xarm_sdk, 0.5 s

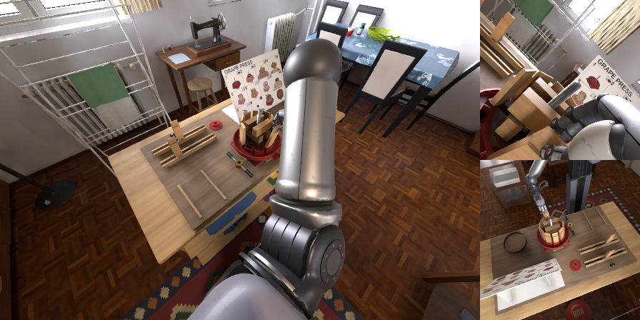R 362 -545 202, 24 8 -97, 97 -13 23, 4, tips 12 31 104, 20 48 105, 5 49 105, -8 30 53. Base. Head -46 53. Camera 102 -56 685, 42 -43 -80, -72 -70 0
arm.set_servo_cartesian([362.2, -545.4, 201.9, 166.7, -6.0, 84.0])
arm.set_gripper_position(46)
arm.move_thumb(12.1, 31.2, 104.4)
arm.move_index(20.1, 47.9, 105.4)
arm.move_middle(4.8, 48.5, 104.9)
arm.move_ring(-8.1, 30.2, 52.9)
base.move(0.0, 0.0, 0.0)
head.move(-45.7, 53.0)

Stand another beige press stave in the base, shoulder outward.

arm.set_servo_cartesian([365.1, -546.0, 199.8, 169.6, -4.5, 83.2])
arm.set_gripper_position(0)
arm.move_thumb(13.5, 43.6, 100.3)
arm.move_index(18.8, 41.9, 102.6)
arm.move_middle(4.6, 42.6, 102.2)
arm.move_ring(-8.1, 30.1, 52.7)
base.move(0.0, 0.1, 0.0)
